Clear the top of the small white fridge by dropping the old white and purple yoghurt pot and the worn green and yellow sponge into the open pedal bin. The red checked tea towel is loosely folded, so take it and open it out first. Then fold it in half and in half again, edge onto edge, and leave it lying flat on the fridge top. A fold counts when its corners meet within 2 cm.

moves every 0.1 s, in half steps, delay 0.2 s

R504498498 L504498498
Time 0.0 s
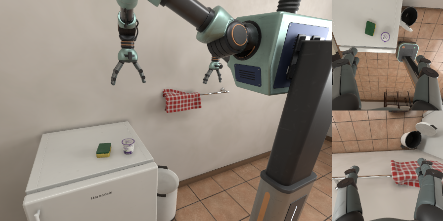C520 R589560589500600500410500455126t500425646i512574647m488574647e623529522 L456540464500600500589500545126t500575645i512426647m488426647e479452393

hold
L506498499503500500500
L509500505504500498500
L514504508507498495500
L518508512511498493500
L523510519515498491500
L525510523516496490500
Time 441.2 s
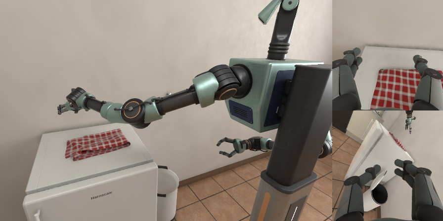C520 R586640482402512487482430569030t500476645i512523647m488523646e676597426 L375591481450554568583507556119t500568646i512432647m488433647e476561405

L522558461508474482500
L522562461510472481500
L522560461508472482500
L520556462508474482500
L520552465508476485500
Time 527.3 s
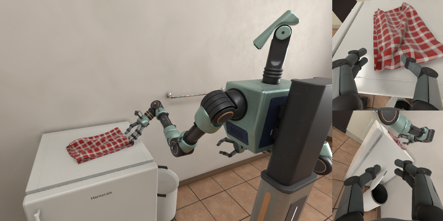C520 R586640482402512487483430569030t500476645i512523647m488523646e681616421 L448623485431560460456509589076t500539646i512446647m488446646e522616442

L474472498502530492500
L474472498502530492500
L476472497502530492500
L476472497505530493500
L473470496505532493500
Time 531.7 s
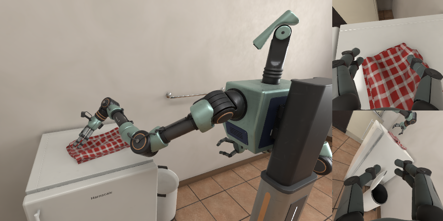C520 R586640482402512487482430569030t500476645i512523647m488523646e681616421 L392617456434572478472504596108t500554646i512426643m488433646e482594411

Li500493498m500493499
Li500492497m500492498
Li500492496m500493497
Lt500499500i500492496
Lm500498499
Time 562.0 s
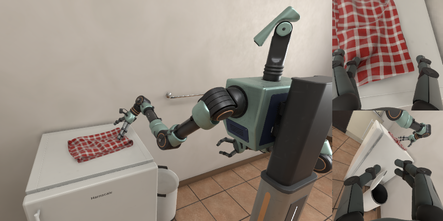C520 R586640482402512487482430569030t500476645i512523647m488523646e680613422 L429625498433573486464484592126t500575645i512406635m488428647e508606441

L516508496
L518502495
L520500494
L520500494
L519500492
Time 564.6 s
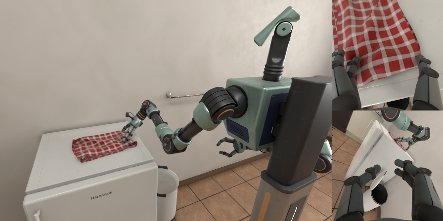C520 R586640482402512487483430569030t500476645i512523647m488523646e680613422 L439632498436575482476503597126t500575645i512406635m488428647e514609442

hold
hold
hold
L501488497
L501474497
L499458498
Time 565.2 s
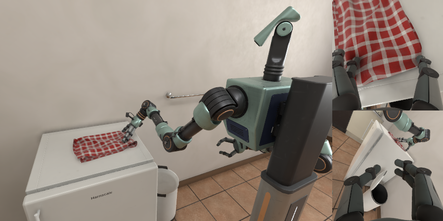C520 R586640482402512487483430569030t500476645i512523647m488523646e680613422 L439633498436574479476506597126t500575645i512406635m488428647e514609443

L499448498
L501444497
L502448499
L502468499
hold
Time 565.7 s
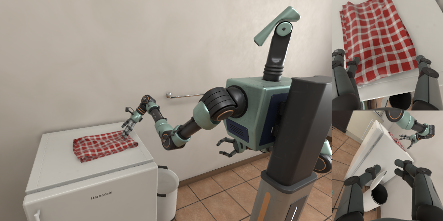C520 R586640482402512487483430569030t500476645i512523647m488523646e680613422 L438623498436574480476506597126t500575645i512406635m488428647e512607444

hold
Lt500498499
Lt500500499
Lt500499499
Lt500498500
Lt500498500
Lt500497500
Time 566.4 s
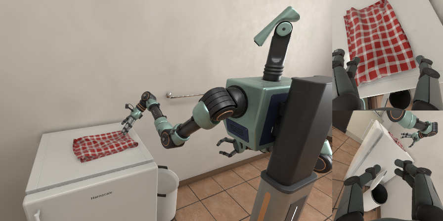C520 R586640482402512487482430569030t500476645i512523647m488523646e680613422 L438619498436574479476506597126t500570645i512406635m488428647e512605445

Lt500497500
Lt500497500
Lt500496501
Lt500496501
Lt500496501
Lt500497500
Lt500497500
Lt500497500
Lt500496500
L501498497t500496500
Lt500496500
Lt500496500
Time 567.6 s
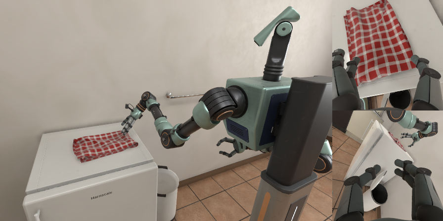C520 R586640482402512487483430569030t500476645i512523647m488523646e680613422 L439619498436574479476506597126t500561646i512406635m488428647e512606445

Lt500495499
Lt500495499
L494498494t500495499
L484498488502498499500t500494499
L468500474501496497500t500495499
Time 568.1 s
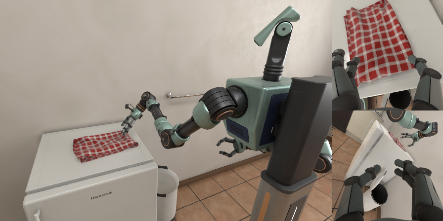C520 R586640482402512487483430569030t500476645i512523647m488523646e680613422 L438619498436574479476506597120t500554645i512406635m488428647e511606445

L449502459503494496500
L430504445502492495500t500499500
L417506434502490495500t500501500
L409506428503488494500t500502501
L409506428503488494500
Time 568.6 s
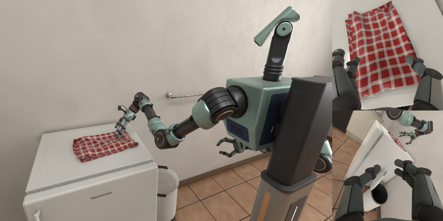C520 R586640482402512487483430569030t500476645i512523647m488523646e680613422 L425620488440576477471506596115t500549644i512406635m488428647e499602437

L415504434503490494500t500502501
L423502441502492495500
L440502453503492496500
L462500468
L479498482502498499500
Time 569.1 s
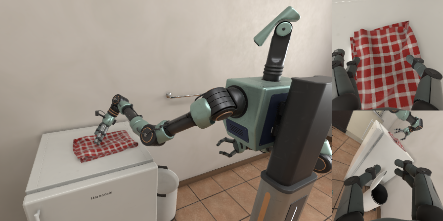C520 R586640482402512487482430569030t500476645i512523647m488523646e680613422 L403622471447580473463506593117t500551645i512406635m488428647e487592430

L494496492
hold
hold
hold
hold
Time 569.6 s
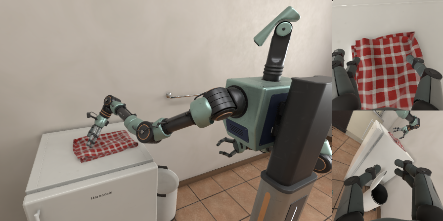C520 R586640482402512487482430569030t500476645i512523647m488523646e680613422 L399623467448581473461506592118t500551645i512406635m488428647e485590429

L489496492509498504500
L474496485519498510500
L466494479525500512500
L472496481524500510500
L487502489516500505500
L503510496
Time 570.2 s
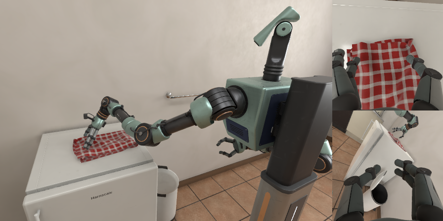C520 R586640482402512487482430569030t500476645i512523647m488523646e680613422 L394623465444581481460494592118t500551645i512406635m488428647e483591422

L511514499501500502500
L511516499
L511512499
L512508498
L512506498
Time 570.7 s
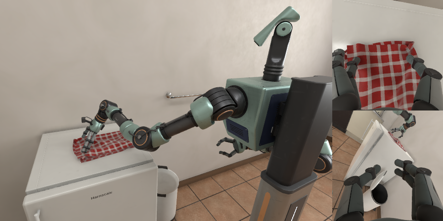C520 R586640482402512487482430569030t500476645i512523647m488523646e680613422 L393626464442580487461486591118t500551645i512406635m488428647e483592416

L512504496
L510504497
L510506497
L508508498
L506506499
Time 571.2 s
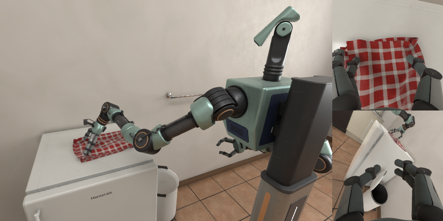C520 R586640482402512487482430569030t500476645i512523647m488523646e680613422 L395628463442580487461486591118t500551645i512406635m488428647e484594414

L504502500
hold
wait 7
Lt500504500
Lt500510503
hold
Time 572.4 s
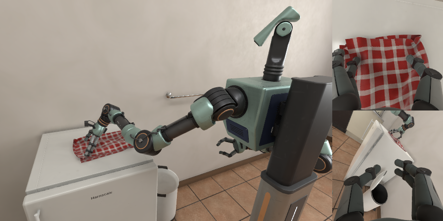C520 R586640482402512487482430569030t500476645i512523647m488523646e680613422 L396630463442580487461486591118t500552645i512406635m488428647e485595414

Lt500509502
Lt500512499
Lt500515497
Lt500512497
hold
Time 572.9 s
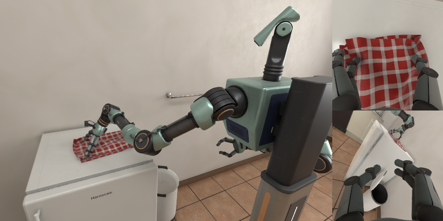C520 R586640482402512487482430569030t500476645i512523647m488523646e680613422 L396630463442580487461486591126t500571647i512406635m488428647e485595414

hold
L502500499496500497500
L501504502491502496500
L501506502488502495500
L503506501489502497500
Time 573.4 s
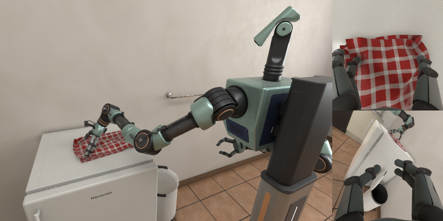C520 R586640482402512487482430569030t500476645i512523647m488523646e680613422 L396631463443581485461490591126t500577645i512406635m488428647e485594416

L503506501489500497500
L503508501488500495500
L501506502488502495500
L501506502489502497500
hold
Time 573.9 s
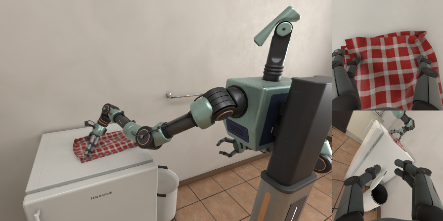C520 R586640482402512487482430569030t500476645i512523647m488523646e680613422 L396633464446581477462501592126t500577645i512406635m488428647e486593424

L503500501
L502500499500500500500
hold
hold
hold
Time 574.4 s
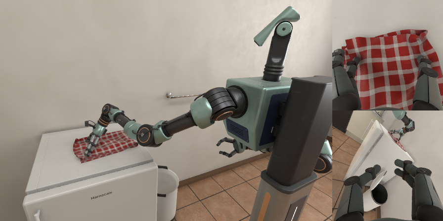C520 R586640482402512487483430569030t500476645i512523647m488523646e680613422 L396633464447581474462505592126t500577645i512406635m488428647e486592426

hold
L502488499
L502478499
L502464499
L504454498
L502448499
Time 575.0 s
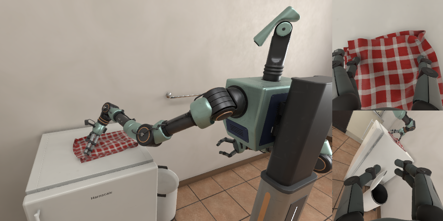C520 R586640482402512487482430569030t500476645i512523647m488523646e680613422 L396630464447581474462505592126t500577645i512406635m488428647e485592425

L502450499
L502468499
hold
hold
L487496493500504496500
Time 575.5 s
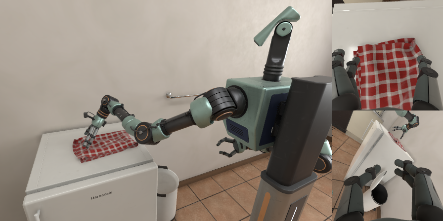C520 R586640482402512487482430569030t500476645i512523647m488523646e680613422 L396621464447581475462504592126t500577645i512406635m488428647e484590425

L470494487500510491500
L447492478500518487500
L435494476500522484500
L443492478501518486500
L460494485502514490500
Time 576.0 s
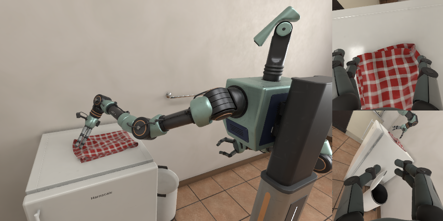C520 R586640482402512487482430569030t500476645i512523647m488523646e680613422 L386621460452586480473508596126t500577645i512406635m488428647e479580428

L482494492500508496500
L495496496
hold
hold
L503496501
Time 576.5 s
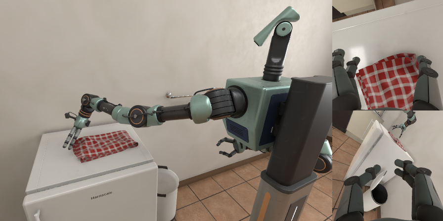C520 R586640482402512487482430569030t500476645i512523647m488523646e680613422 L380621458455588483480509598126t500577645i512406635m488428647e477572431

hold
L501500497500500504500
L499506494499498512500
L497512490498496517500
L496514488499494519500
L498516492500496516500
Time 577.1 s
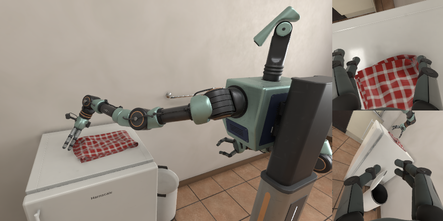C520 R586640482402512487482430569030t500476645i512523647m488523646e680613422 L379622458450584482478508597126t500577645i512406635m488428647e478577428

L500516496
L502518499
L502518499
L502518499503500501500
L504518498
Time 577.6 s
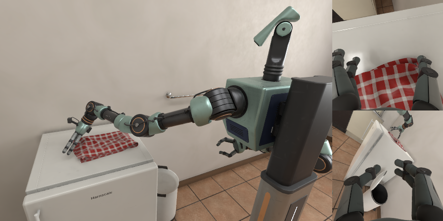C520 R586640482402512487482430569030t500476645i512523647m488523646e680613422 L378627457444581481476507597126t500577645i512406635m488428647e479581427

L504516498
L504518498
L502514499
hold
hold
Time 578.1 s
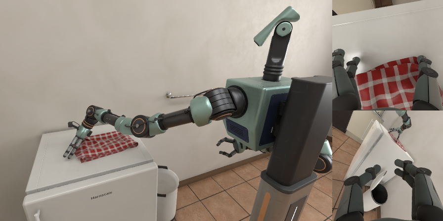C520 R586640482402512487482430569030t500476645i512523647m488523646e680613422 L378633457444581481476505597126t500577645i512406635m488428647e480582427

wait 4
L504496500
hold
hold
L502496499
L502496499500498500500
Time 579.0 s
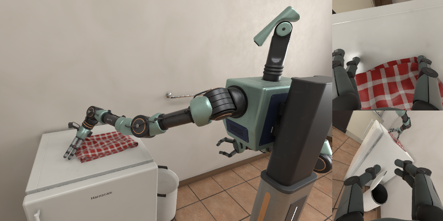C520 R586640482402512487482430569030t500476645i512523647m488523646e680613422 L378633457444581481476505597126t500577645i512406635m488428647e480582427

L508498502500490500500
L514498504497482499500
L514498506497484499500
L512496505498488501500
L510496502501490502500
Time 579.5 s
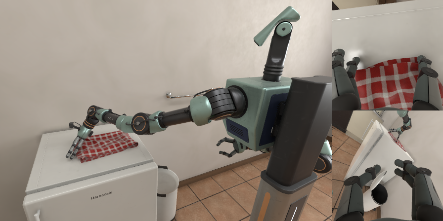C520 R586640482402512487482430569030t500476645i512523647m488523646e680613422 L380633457446581475467507594126t500577645i512406635m488428647e480579432

L507496501500490500500
L507498501500490500500
L509496504500490500500
L510496502500492500500
L508496502500492500500
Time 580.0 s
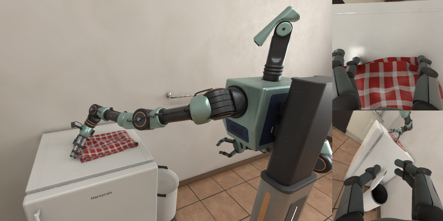C520 R586640482402512487482430569030t500476645i512523647m488523646e680613422 L382633458449581471458506591126t500577645i512406635m488428647e480576436

L507498501
hold
hold
hold
L504486498
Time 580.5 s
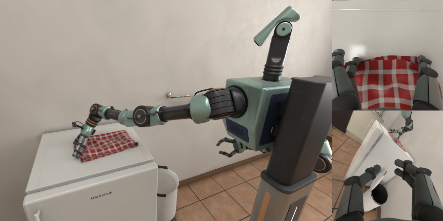C520 R586640482402512487482430569030t500476645i512523647m488523646e680613422 L382633459450581469455507589126t500577645i512406635m488428647e480574438

L504476498
L503468496
L504464498500498500500
L504462498
L502462499
L502476499
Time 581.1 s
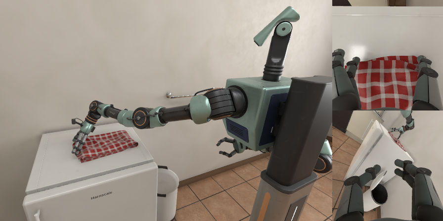C520 R586640482402512487482430569030t500476645i512523647m488523646e680613422 L383627458450581469455507589126t500577645i512406635m488428647e480575436

hold
L504496498
hold
hold
Lm500505500
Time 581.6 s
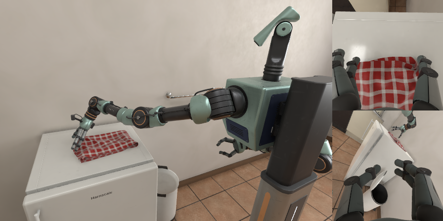C520 R586640482402512487482430569030t500476645i512523647m488523646e680613422 L382623459450581468455507589126t500577645i512406635m488428647e480575435

Lm500507501
Lm500507501
Lm500508500
Lm500508500
Lm500507500
Lm500508499
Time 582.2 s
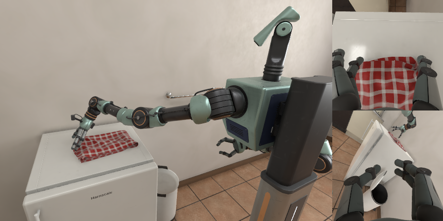C520 R586640482402512487482430569030t500476645i512523647m488523646e680613422 L382623458450581468454507589126t500577645i512406635m488439647e480575435

hold
hold
hold
hold
L519504497501504502500
L536512492503508501500
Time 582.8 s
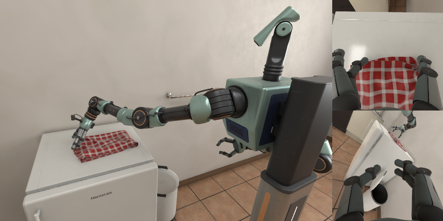C520 R586640482402512487482430569030t500476645i512523647m488523646e680613422 L382623458450581468454507589126t500577645i512406635m488447647e480575435

L546518489503510501500
L547518491503512501500
L536520494
L517520498500504500500
L503518501
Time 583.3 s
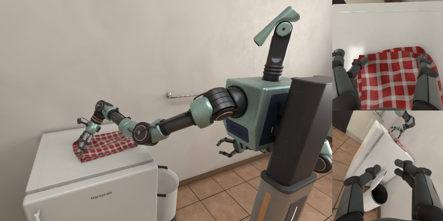C520 R586640482402512487482430569030t500476645i512523647m488523646e680613422 L392628457447581474462505592126t500577645i512406635m488447647e483590420

L502520499
L502516499
L502510499
L504504498
hold
